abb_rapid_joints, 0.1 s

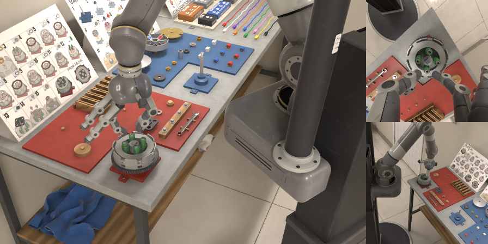R joints -13 32 28 124 -34 32 -26, 406 277 119, 0 5 -100, 22 97 5, 24, tips 0 -25 176, 30 124 157, 0 22 178, -30 124 158. Torso joints 872. Base. Camera -438 689 862, 65 -45 -61, -57 -82 1
MoveAbsJ [-12.7,31.8,27.6,124.3,-34.3,32.1,-25.8], vmax, fine, tool0;
g_MoveTo 24.2;
Set_thumb [0.0,-25.1,175.6];
Set_index [30.3,124.1,157.3];
Set_middle [0.0,22.4,178.1];
Set_ring [-30.3,123.8,157.7];
Set_torso [871.6];
Set_base [0.0,0.0,0.0];

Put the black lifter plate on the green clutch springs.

MoveAbsJ [-7.6,31.4,30.1,121.9,-34.9,36.7,-35.5], vmax, fine, tool0;
g_MoveTo 24.7;
Set_thumb [0.0,-25.7,175.6];
Set_index [30.3,125.1,157.1];
Set_middle [0.0,22.3,177.8];
Set_ring [-30.3,124.9,156.5];
